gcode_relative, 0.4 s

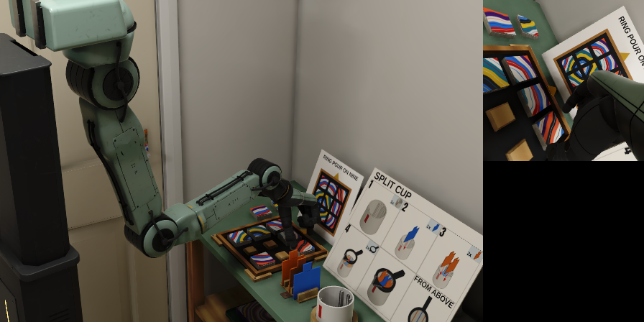R 641 5 853, 7 -27 -96, 96 28 0, 39, tips 19 16 149, 20 96 150, 8 53 89, -13 48 79. Camera -564 -1308 1962, 54 71 -44, 80 -60 1

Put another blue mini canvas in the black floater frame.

G91 G1 X10.6 Y22.2 Z3.4 A2.0 B0.4 C26.5 S39.3
